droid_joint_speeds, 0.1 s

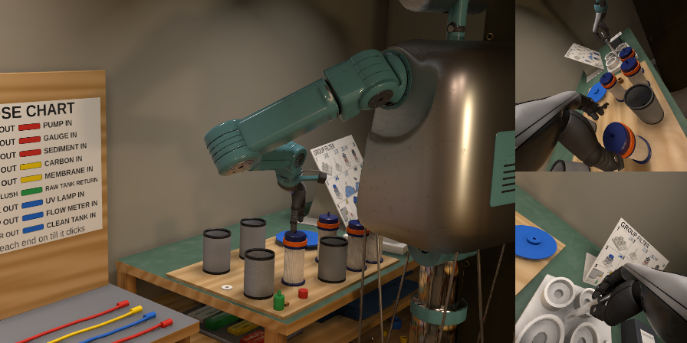R joints 21 39 -20 91 32 -62 17, 512 -345 171, 0 0 -100, 100 2 0, 7, tips 14 35 124, 24 58 125, 5 57 124. L joints 45 53 -77 121 36 -49 30, 365 139 174, 0 0 -100, -71 70 0, 77, tips 15 -1 124, 24 -92 125, 6 -93 125. Torso joints 487. Base. Camera -933 1183 658, 80 -56 -21, -57 -82 3

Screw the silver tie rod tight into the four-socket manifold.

[0.07, -0.66, 0.09, 0.03, -1.49, -0.98, 1.68, 1.00, 0.000, 0.000, 0.000, 0.000, 0.000, 0.000, 0.000, 0.000, 0.000, 0.00, 0.00, 0.00, 0.00, 0.00, 0.00, 0.00, 0.20, 0.000, 0.000, 0.000, 0.000, 0.000, 0.000, 0.000, 0.000, 0.000, 0.000, 0.000, 0.000, 0.00]
